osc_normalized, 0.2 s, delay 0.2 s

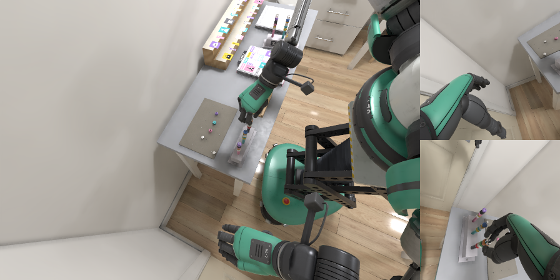R 388 -17 961, 0 0 -100, 65 76 -1, 16, tips 15 32 124, 24 63 125, 6 62 125, -10 40 63, -21 39 57. L 356 347 1018, 0 0 -100, -100 0 0, 96, tips 15 12 123, 21 -106 124, 4 -106 125, -13 -107 122, -28 -104 102. Base. Camera 405 320 1537, 17 -36 -92, -97 -22 -10

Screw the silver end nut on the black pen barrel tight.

[0.009, 0.004, 0.005, -0.009, 0.000, 0.397, 0.64, 0.000, 0.000, 0.000, 0.000, 0.000, 0.000, 0.000, 0.000, 0.000, 0.000, 0.000, 0.000, 0.000, 0.000, 0.000, 0.000, 0.000, 0.000, 0.000, 0.000, 0.000, -1.00, 0.000, 0.000, 0.000, 0.000, 0.000, 0.000, 0.000, 0.000, 0.000, 0.000, 0.000, 0.000, 0.000, 0.000, 0.000, 0.000, 0.000, 0.000]
